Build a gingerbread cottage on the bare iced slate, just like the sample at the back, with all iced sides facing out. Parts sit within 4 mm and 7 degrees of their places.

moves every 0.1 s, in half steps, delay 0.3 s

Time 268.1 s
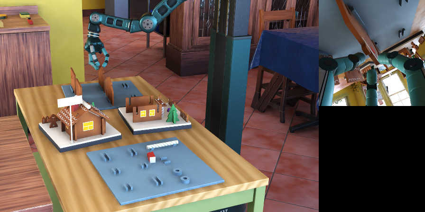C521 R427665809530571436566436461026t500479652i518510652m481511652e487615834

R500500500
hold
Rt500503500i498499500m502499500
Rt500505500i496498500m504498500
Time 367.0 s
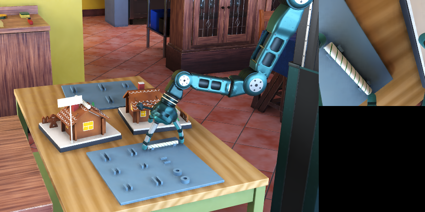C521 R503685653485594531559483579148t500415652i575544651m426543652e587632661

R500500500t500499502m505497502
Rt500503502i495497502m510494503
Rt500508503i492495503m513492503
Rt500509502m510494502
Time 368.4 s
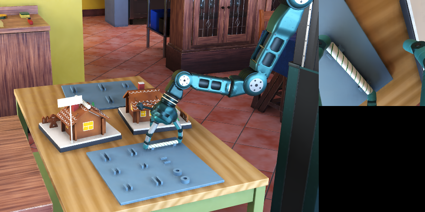C521 R503685653485594531559484579131t500420653i556533655m433538652e587632661

R483442555501504498500m510493503
R478440571501504498500m510493503
R476442578500504500500m510492503
R475448582500504500500m511492502
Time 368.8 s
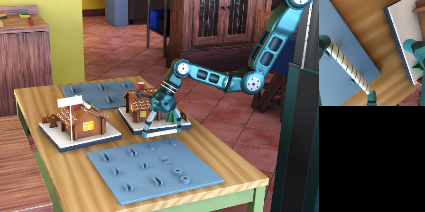C521 R501674658485594531560484578132t500420653i556533655m433539652e585632662

R475452582m511492502
R474454584501502498500m510492502
R474458586500504500500m510492503
R473462588500504500500t501508502m510492503
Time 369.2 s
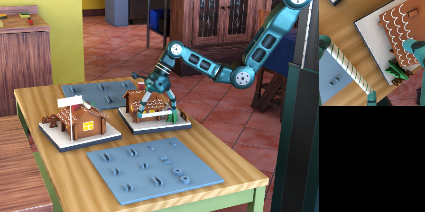C521 R496662676486594531562484577131t500420653i556533655m433539652e578628667

R472464590502504499500m510492503
R473466588502504501500m510492502
R474472586500504500500m510492502
R475480580500504500500m510491502
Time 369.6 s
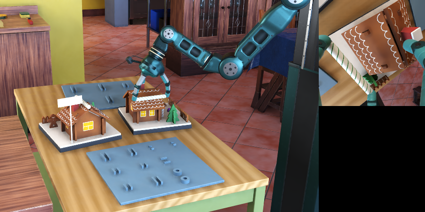C521 R490653695487594531564483575132t500420653i556533655m433539652e569622676

R481488563t501508502m510491503
R487494542502502501500t501508502m510491503
R494498521t501508502m510491503
Rt501508501m510491502
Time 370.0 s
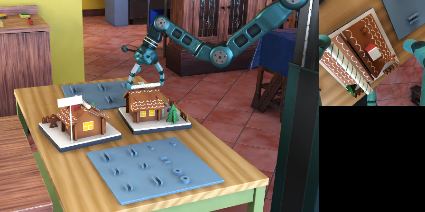C521 R484648713489594532566483573132t500420653i556533655m433539652e561614686

Rt501508501m510491502
Rt501508502m510491503
R500502500t501508502m509491502
R501514498498500501500t501508502m509491502
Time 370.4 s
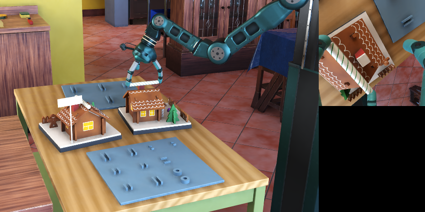C521 R483647718489594533566483573132t500420652i556533655m433538652e560612689

R501526496497500503500t501508502m509491502
R501522498t501508502m509491502
R501512498t501508502m509491502
R500504500t501508502m509491502
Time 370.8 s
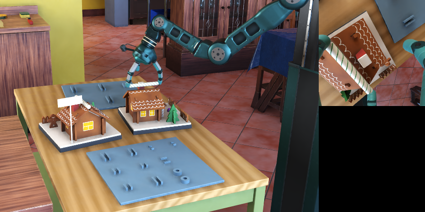C521 R483649717488594532566484573132t500420652i556533655m434538652e560612689

R500502500t501508502m509491502
Rt501508502m508491502
Rt501508502m508490502
Rt501508502m508490502
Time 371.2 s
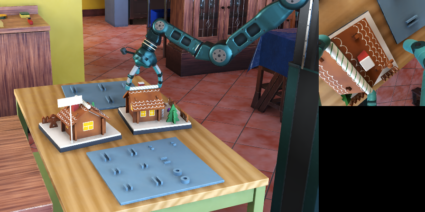C521 R483652717487594532567485573132t500420652i556533655m434538652e561613688

Rt501508502m508490502
Rt501506502m506493502
Rt500502501m502498501
Rt500499500m499500500
Rt500499500i501501500m499501500
Rt500498500i502501500m499501500
Rt500498500i503502500m498501500
Rt500496499i508505500m496503500
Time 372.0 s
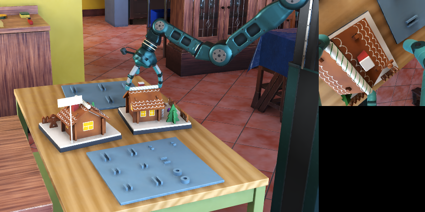C521 R483652717487594532567485573134t500418652i556533655m432539652e561613688

Rt500493498i515509497m492505498
Rt500495498i515509496
Ri511506496
hold
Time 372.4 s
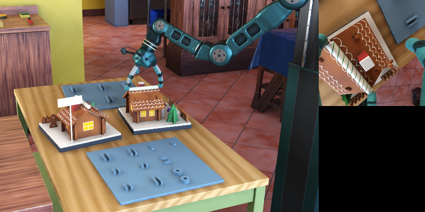C521 R483652717487594531567485573143t500415652i562536655m429541652e561613688

Rt500501500i503502498
hold
hold
hold
hold
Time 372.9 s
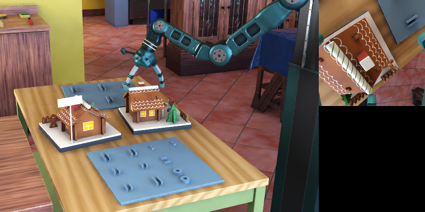C521 R483652717487594531567485573148t500411650i576544651m423544650e561613688

R504480493
R509460486
R522446482
R539440481
R550436480
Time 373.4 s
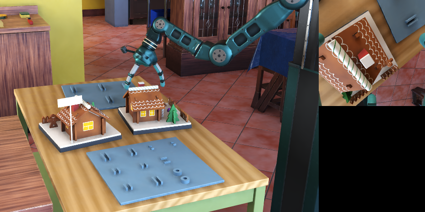C521 R484649716487594531567485573148t500412650i576544650m423544650e561613688

R554436481
R544446486
R530464490
R514482494
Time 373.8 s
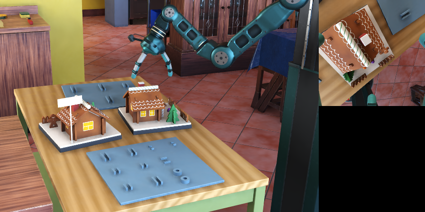C521 R493636712486594532566485573148t500412650i576544650m423544650e563615687

hold
hold
R500500500
hold
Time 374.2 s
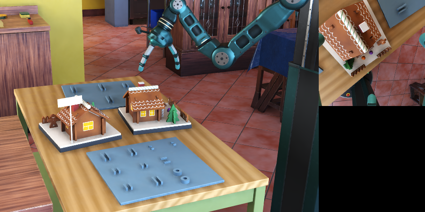C521 R498629710487594532567485573148t500412650i576544650m423544650e564616687

hold
hold
hold
hold
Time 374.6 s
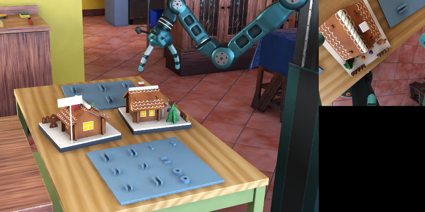C521 R498629710487594531567485573148t500412650i576544650m423544650e563616687

hold
hold
hold
hold
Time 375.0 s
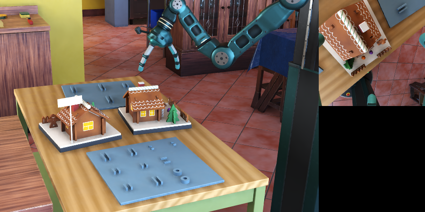C521 R498629710487594531567485573148t500412650i576544650m423544650e563616687

done
